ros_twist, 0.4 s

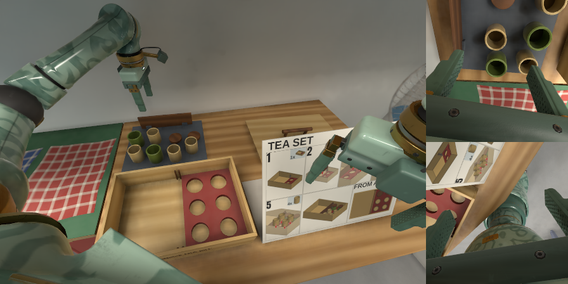R 343 -115 290, -1 1 -100, -21 -98 0, 110. L 494 443 213, 0 0 -100, -90 -43 0, 78. Base. Head 25 48. Camera 151 33 539, 61 28 -74, 42 -91 0

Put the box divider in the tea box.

right_twist: {linear: {x: 0.000, y: 0.000, z: 0.000}, angular: {x: 0.00, y: 0.00, z: 0.00}}
right_gripper: {position: 0.110}
left_twist: {linear: {x: 0.115, y: 0.029, z: -0.135}, angular: {x: -0.01, y: 0.00, z: 0.19}}
left_gripper: {position: 0.046}
cmd_vel: {linear: {x: 0.000, y: 0.000}, angular: {z: 0.000}}
head: {pan: 0.00, tilt: 0.00}
